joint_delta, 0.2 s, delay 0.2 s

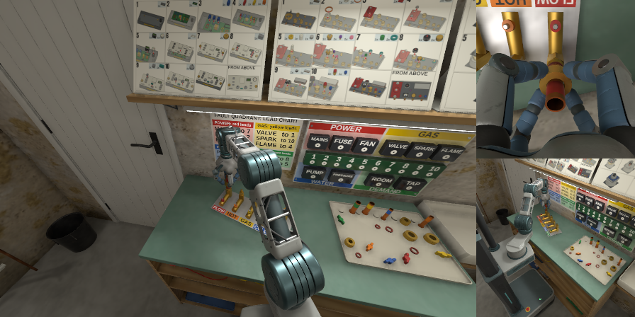R joints -30 -2 42 65 -1 73 5, 611 346 123, 0 0 -100, 88 47 0, 35, tips 0 -26 156, 26 0 157, 0 28 157, -28 0 157. Torso joints 550. Base. Camera 25 180 735, 78 15 -61, 19 -98 0

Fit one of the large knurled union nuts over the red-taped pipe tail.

R502498515532501452499485t500513495i478500489m499478490r522500490 B500500500
